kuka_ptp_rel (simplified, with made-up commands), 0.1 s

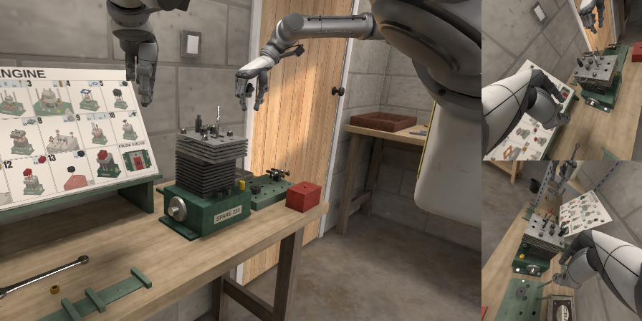R joints 86 69 -79 103 116 -50 -26, 656 -197 305, 0 1 -100, 32 95 1, 12, tips 15 30 134, 16 70 136, 7 47 81, -11 44 71. L joints 114 76 -114 129 76 -34 47, 596 181 349, 1 -1 -100, -80 60 -1, 14, tips 15 -31 134, 16 -74 136, 7 -47 80, -11 -43 71. Torso joints 691. Base. Camera 42 512 422, 64 -71 -29, -73 -68 6

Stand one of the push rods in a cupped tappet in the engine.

R: PTP_REL {A1 -1.76, A2 -2.13, A3 1.80, A4 -3.64, A5 2.12, A6 -2.18, A7 -6.49}
R: GRIP(11.5)
L: PTP_REL {A1 0.10, A2 0.33, A3 0.03, A4 0.12, A5 0.33, A6 -0.10, A7 -0.40}
L: GRIP(13.9)
